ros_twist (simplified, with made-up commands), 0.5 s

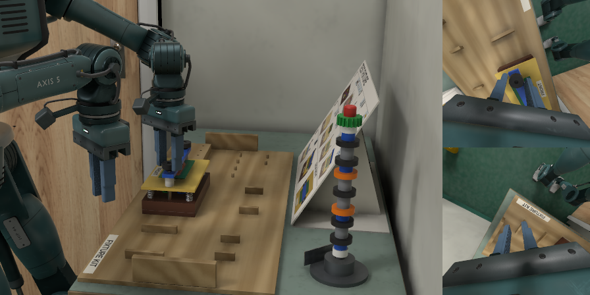R 345 -248 156, 0 1 -100, -70 71 1, 23. L 398 7 120, 0 0 -100, -80 60 0, 36. Base. Camera 669 -1205 557, -13 94 -31, 99 14 1

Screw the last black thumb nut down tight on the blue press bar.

right_twist: {linear: {x: 0.000, y: 0.000, z: 0.000}, angular: {x: 0.00, y: 0.00, z: 0.00}}
right_gripper: {position: 0.023}
left_twist: {linear: {x: 0.000, y: 0.000, z: 0.001}, angular: {x: 0.00, y: 0.00, z: 0.81}}
left_gripper: {position: 0.020}
cmd_vel: {linear: {x: 0.000, y: 0.000}, angular: {z: 0.000}}
